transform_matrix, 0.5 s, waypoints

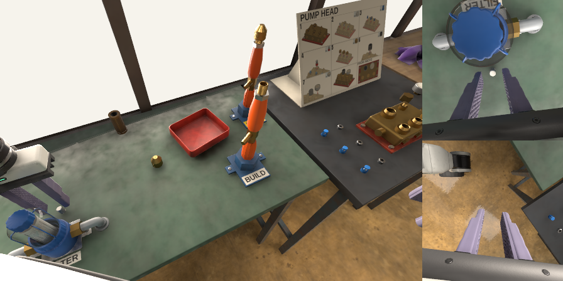R 319 -257 219, 0 0 -100, 99 -14 0, 30. L 260 411 42, 0 0 -100, -58 81 0, 36. Base. Head 12 50. Camera 145 16 503, 63 13 -77, 21 -98 0
right matrix: 0.138 0.990 -0.001 0.319 0.990 -0.138 -0.003 -0.257 -0.003 0.000 -1.000 0.219; gripper: 0.030
left matrix: -0.812 -0.584 0.000 0.260 -0.584 0.812 -0.003 0.411 0.001 -0.002 -1.000 0.042; gripper: 0.036
base: 0.000 0.000 0.000
head: 0.209 0.874

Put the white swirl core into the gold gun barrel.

right matrix: 0.138 0.990 0.000 0.320 0.990 -0.138 -0.003 -0.257 -0.003 0.000 -1.000 0.219
left matrix: -0.812 -0.584 0.002 0.259 -0.584 0.812 -0.002 0.410 0.000 -0.003 -1.000 0.025; gripper: 0.007
